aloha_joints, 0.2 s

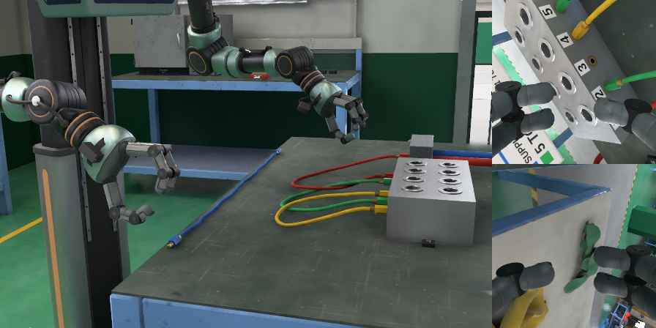R joints -28 32 118 15 -33 3, 469 -322 997, 82 9 -57, 53 28 80, 29, tips 0 -23 129, 12 22 131, -12 23 131. L joints -22 27 118 17 -45 -10, 477 313 987, 74 -6 -67, -59 41 -70, 29, tips 0 24 130, 12 -23 130, -12 -22 131. Torso joints 880. Base. Camera 1047 -905 1256, -57 78 -24, 81 58 -2
[-0.385, 0.473, 2.060, 0.301, -0.794, -0.182, 0.23, 0.000, 0.024, 0.130, 0.012, -0.023, 0.130, -0.012, -0.022, 0.131, -0.481, 0.556, 2.062, 0.263, -0.572, 0.054, 0.23, 0.000, -0.023, 0.129, 0.012, 0.022, 0.131, -0.012, 0.023, 0.131, 0.880, 0.000, 0.000, 0.000]

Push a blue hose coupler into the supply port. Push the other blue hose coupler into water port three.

[-0.485, 0.554, 2.071, 0.256, -0.592, 0.050, 0.23, 0.000, 0.024, 0.130, 0.012, -0.023, 0.130, -0.012, -0.023, 0.130, -0.480, 0.555, 2.061, 0.262, -0.574, 0.053, 0.23, 0.000, -0.023, 0.129, 0.012, 0.023, 0.131, -0.012, 0.023, 0.131, 0.880, 0.000, 0.000, 0.000]
